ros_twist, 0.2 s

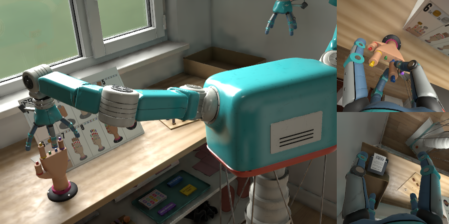R 437 -324 328, 0 0 -100, 0 100 0, 126, tips 0 -73 123, 72 0 123, 0 72 123, -72 0 123. L 149 713 198, 0 1 -100, 100 8 0, 11, tips 0 12 122, 76 0 122, 0 -13 122, -75 0 122. Base. Camera -936 692 797, 84 -28 -46, -35 -93 -7

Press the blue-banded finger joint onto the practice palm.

right_twist: {linear: {x: 0.000, y: 0.000, z: 0.000}, angular: {x: 0.00, y: 0.00, z: 0.00}}
right_gripper: {position: 0.126}
right_thumb: {thumb_x: 0.000, thumb_y: 0.000, thumb_z: 0.000}
right_index: {index_x: 0.000, index_y: 0.000, index_z: 0.000}
right_middle: {middle_x: 0.000, middle_y: 0.000, middle_z: 0.000}
right_ring: {ring_x: 0.000, ring_y: 0.000, ring_z: 0.000}
left_twist: {linear: {x: 0.002, y: -0.004, z: -0.016}, angular: {x: 0.00, y: -0.03, z: 0.00}}
left_gripper: {position: 0.000}
left_thumb: {thumb_x: 0.000, thumb_y: 0.000, thumb_z: 0.000}
left_index: {index_x: 0.000, index_y: 0.000, index_z: 0.000}
left_middle: {middle_x: 0.000, middle_y: 0.000, middle_z: 0.000}
left_ring: {ring_x: 0.000, ring_y: 0.000, ring_z: 0.000}
cmd_vel: {linear: {x: 0.000, y: 0.000}, angular: {z: 0.00}}
